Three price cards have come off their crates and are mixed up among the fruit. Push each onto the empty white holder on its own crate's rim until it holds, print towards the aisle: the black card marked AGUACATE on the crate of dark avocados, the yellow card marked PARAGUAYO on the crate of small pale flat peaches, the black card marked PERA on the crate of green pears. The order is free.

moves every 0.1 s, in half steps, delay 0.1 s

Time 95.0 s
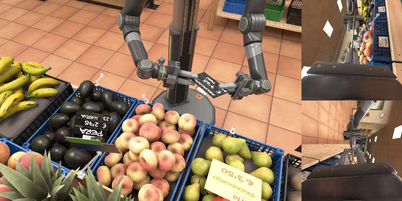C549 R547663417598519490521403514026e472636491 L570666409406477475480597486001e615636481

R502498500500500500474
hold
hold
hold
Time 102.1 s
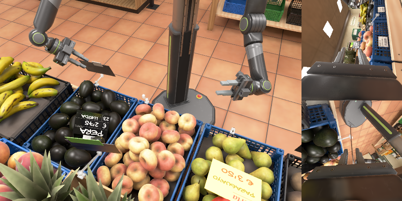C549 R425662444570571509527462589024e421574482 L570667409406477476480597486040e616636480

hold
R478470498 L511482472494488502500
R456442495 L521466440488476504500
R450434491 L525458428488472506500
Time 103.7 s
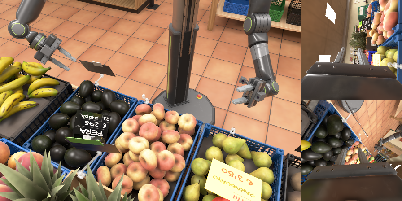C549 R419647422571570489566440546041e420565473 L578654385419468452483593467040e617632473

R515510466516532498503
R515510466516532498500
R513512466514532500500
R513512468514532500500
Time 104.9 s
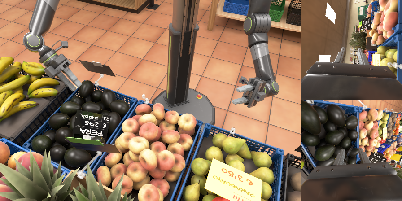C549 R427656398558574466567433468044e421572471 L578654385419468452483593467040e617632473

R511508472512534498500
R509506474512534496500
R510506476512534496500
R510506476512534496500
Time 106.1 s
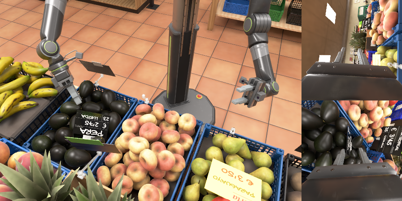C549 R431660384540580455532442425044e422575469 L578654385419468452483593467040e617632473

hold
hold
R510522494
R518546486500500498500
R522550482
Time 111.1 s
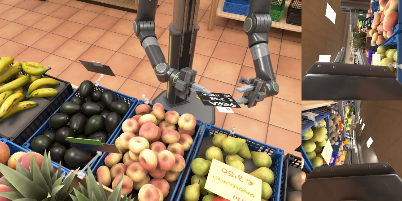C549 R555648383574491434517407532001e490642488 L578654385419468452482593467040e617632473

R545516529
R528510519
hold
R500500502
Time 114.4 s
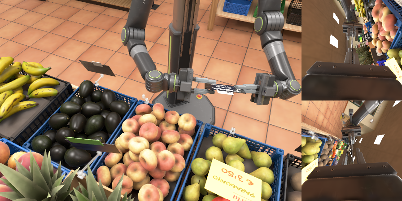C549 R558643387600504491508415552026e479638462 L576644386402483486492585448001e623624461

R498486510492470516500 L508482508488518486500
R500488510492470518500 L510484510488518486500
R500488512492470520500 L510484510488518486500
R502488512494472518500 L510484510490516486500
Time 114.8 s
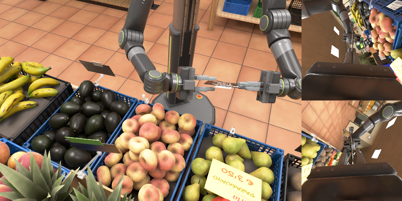C549 R557640389598517513506419558026e478634451 L578641387400493501494581442001e625618455

R502492508496484512500 L506488508
L502494506498502498500
hold
R500498504500500500474
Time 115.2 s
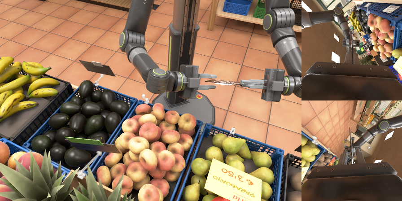C549 R557639390593526525506421561026e480633445 L579639388400499508494579438001e626616453

hold
hold
hold
hold
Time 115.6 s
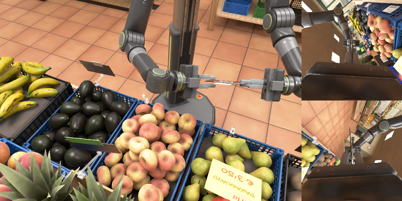C549 R557639390593526525506421561011e479633445 L579639388400499508494578438001e626616453

L502496506
L502496506500500500539
hold
hold
hold
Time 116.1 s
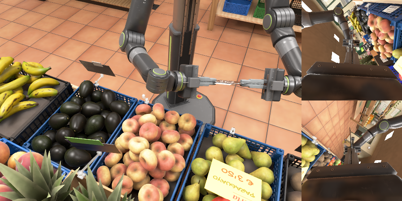C549 R557639390593526525506421561001e480633445 L579639388400500508494579438001e626616453

hold
hold
hold
hold
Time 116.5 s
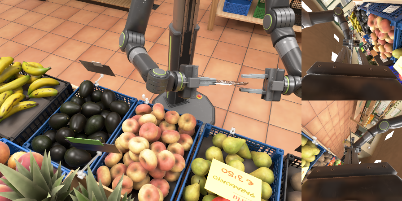C549 R557639390593526525506421561001e480633445 L579639388400499508494579438040e626616453

R496498504
R474498506
R450498507
R440502507498500502500
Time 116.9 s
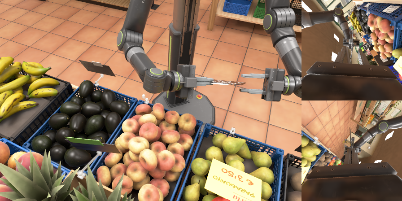C549 R553639390593526525506421561001e477632445 L579639388400499508494579438040e626616453

R448512503496500506500
R484534486492500514500
R523552468486500524500
R555550453483500526500
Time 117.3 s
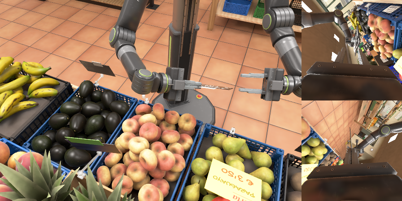C549 R545645388591535523512425565001e470629446 L579639388400500508494579438040e626616453

R567542447483502526500
R571538447483504526500
R569536447480504524500
R561542447480504524500
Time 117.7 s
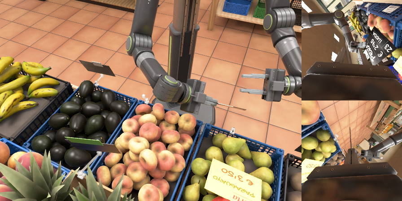C549 R560654376583554516526438573001e487632437 L580639388400499508494579438040e626616453

R549548449482504524500
R531550471488504516500
R514546498
R502528508
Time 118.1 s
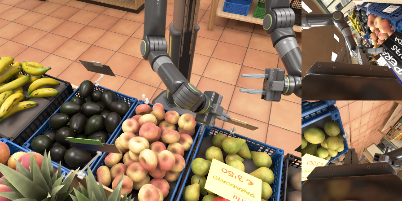C549 R570665367575566508536450579001e502631432 L579639388400499508494579438040e626616453

R498508506
hold
hold
hold
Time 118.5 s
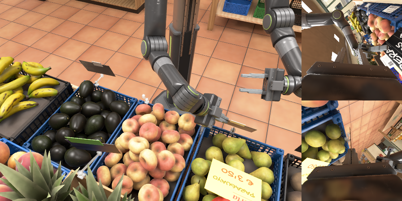C549 R569668368575566508536450579001e503632433 L579639388400499508494579438040e626616453

hold
L500496506
hold
hold
L500496506
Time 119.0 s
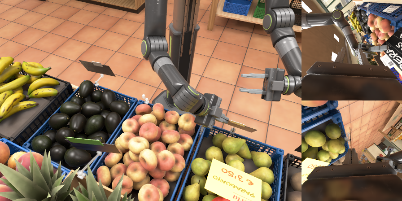C549 R569668368575566508536450579001e503632433 L579639388400499508494579438040e626616453

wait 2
R504504506
R504510508
R504512508498502500500
R504512508
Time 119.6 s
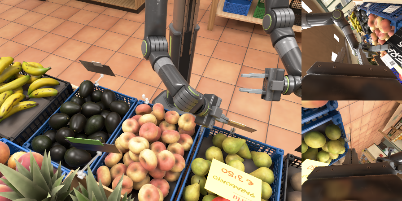C549 R570669368575566508536450579001e503632433 L579639388400499508494579438040e626617453

R502512506
R500512504
R502510502
R502508504
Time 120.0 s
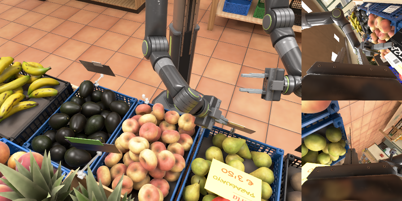C549 R570672369575566507537451579001e504633435 L579639388400499508494579438040e626617453

R500508504
hold
hold
hold
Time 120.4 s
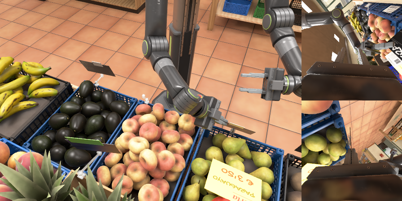C549 R570673369575566507537451579001e504633434 L579639388400499508494579438040e626616453

R502504504
R502500504500500500523
hold
hold
hold
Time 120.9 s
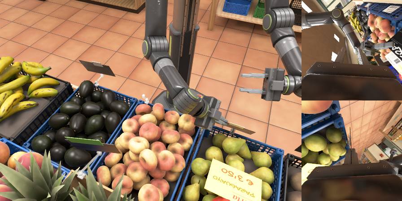C549 R570673369575566507537450579001e504633434 L579639388400499508494579438040e626616453

hold
R500498502
hold
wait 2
R474470498 L514504496510492502500
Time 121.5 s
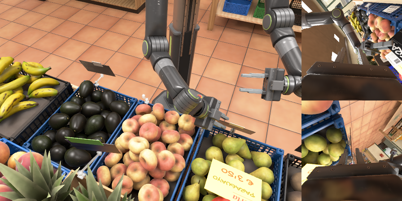C549 R570673369575566507537450579024e504633435 L579639388400499508494579438040e626617453

R448444493500500500503 L528512487520482506500
R442436489500504500500 L534514485524478508500
R452438483502508500516 L532514485524480508500
R469446469506518500500 L534514483522480508500
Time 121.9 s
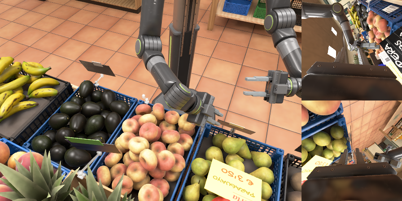C549 R561664367575566506538451578024e495631433 L584641385400496498497585448040e628618455

R489458452508530500524 L534514481522478508500
R497470448510534502500 L536516483524478508500
R495480450510536502513 L534514485522480508500
R493488452510536500500 L520506494514488506500
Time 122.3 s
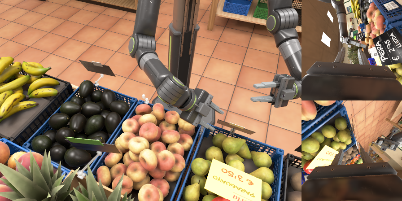C549 R557655357574567495552446566053e491628429 L591645380402492481499593464040e632619457

R491492454510536500512 L506500502
R489494454510536500500
R489496454510536498500
R489498454510536498500
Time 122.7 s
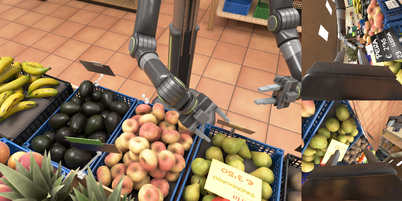C549 R555653346571568481568442545078e492626426 L594647379404490475498595470040e633619457

R489498456510534500500
R489500456510534500500
R487504458510536498500
R485512460510536498500
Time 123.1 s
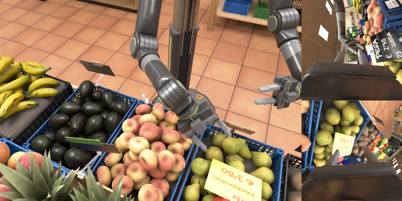C549 R552653335565569468576438521078e493624423 L594647379404491475498595470040e633619457

R485522464510536500500
R485538468510536500500
R486546474508534498500
R492528486504520498500
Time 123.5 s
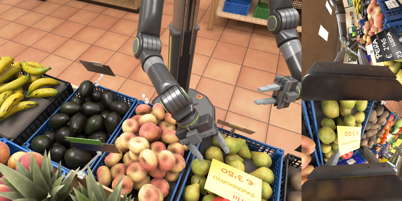C549 R549659326556571457577437494078e497623421 L594647379404491475498595470040e633619457

hold
R500498504500502502500
hold
hold
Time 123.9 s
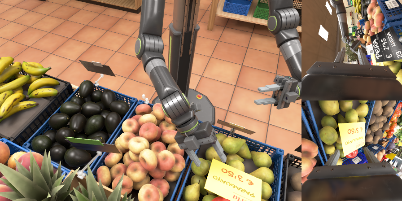C549 R547663324552572454576436486078e498623421 L594647379404491475498595470040e633619457

hold
hold
L500494506
L498494506
hold
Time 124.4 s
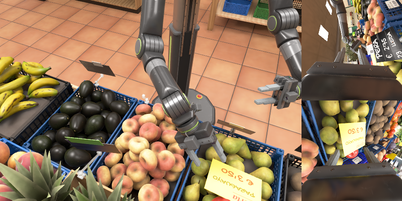C549 R548663324552572454576437485078e498623421 L594646379404491475498595470040e633619457

hold
hold
R512520494498500498500
R524542484498500496500
R528544479
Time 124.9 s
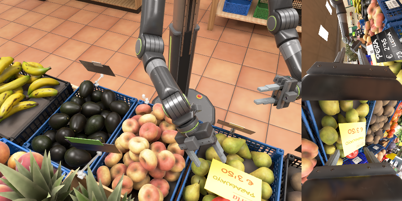C549 R548665323552572453575436486078e499623420 L593646379404491475498595470040e633619457

R526536480
R524530484
R522524488498498498478
R516504496494494486500
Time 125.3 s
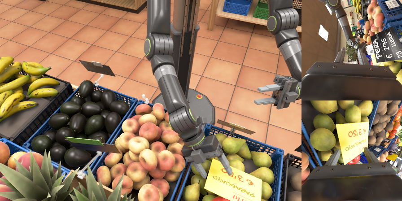C549 R554674318553571453575435486078e508618414 L594646378404491475498595470040e633619457

R510486504490492476460
R506478508485492470460
R508474510485492468460
R506474508485490470460
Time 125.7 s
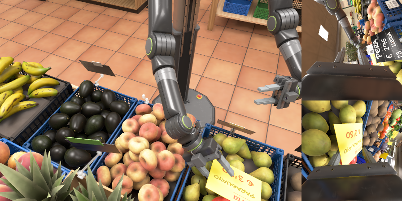C549 R557674317566558452564423495060e508616412 L593646379404491475498595470040e633620458

R506474508485490472467
R504480506490496482500
hold
hold
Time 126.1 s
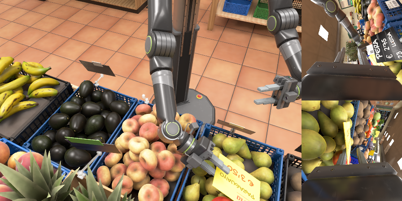C549 R558670317578540452548412506024e508612409 L593646379404490475498595470040e633619457

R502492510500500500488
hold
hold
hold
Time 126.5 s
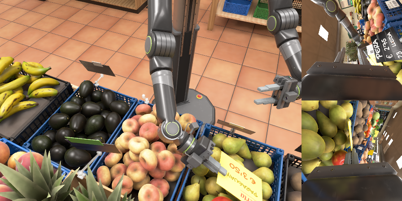C549 R558670318578539452548412506001e508613409 L593646379404491475498595470040e633619458

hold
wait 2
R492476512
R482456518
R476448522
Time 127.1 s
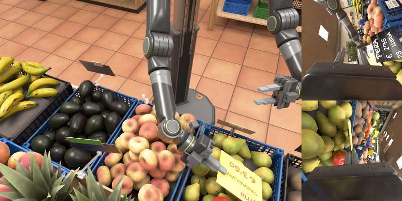C549 R557667318578540452548412505001e506615411 L594647378404490475498595470040e633619458

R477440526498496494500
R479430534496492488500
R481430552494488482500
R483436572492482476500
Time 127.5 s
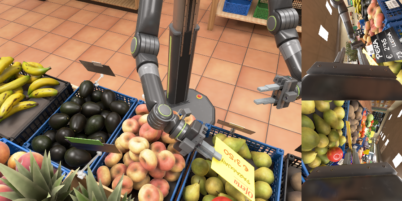C549 R552654325582534454543410509005e494622421 L593646379404490475498595470040e633619458

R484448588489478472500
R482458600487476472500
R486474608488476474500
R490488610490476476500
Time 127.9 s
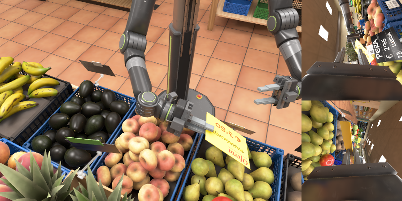C549 R547644344593515466523405521009e482627433 L593646379404490475498595470040e633619457

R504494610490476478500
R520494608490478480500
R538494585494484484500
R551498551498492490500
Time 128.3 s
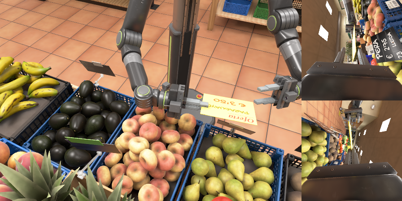C549 R549643367598499481505405529001e477632447 L593646379404490475498595470040e633619457

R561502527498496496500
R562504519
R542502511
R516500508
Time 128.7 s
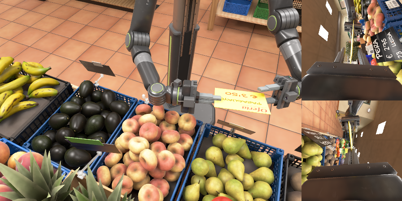C549 R561644373599496484501405530001e485637452 L594646379404490475498595470040e633619457

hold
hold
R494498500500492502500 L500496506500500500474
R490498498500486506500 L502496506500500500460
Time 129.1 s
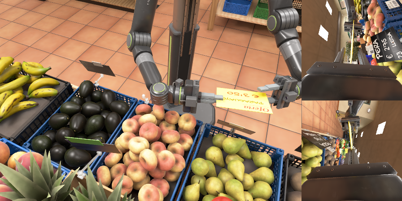C549 R562644373599496485501405530001e486637452 L593646379404491475498595470040e633619457

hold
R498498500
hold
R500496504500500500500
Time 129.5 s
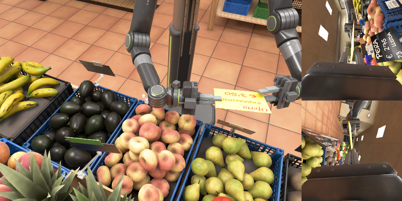C549 R560644372599499490502405530001e485636448 L593646379404491475498595470014e633619458

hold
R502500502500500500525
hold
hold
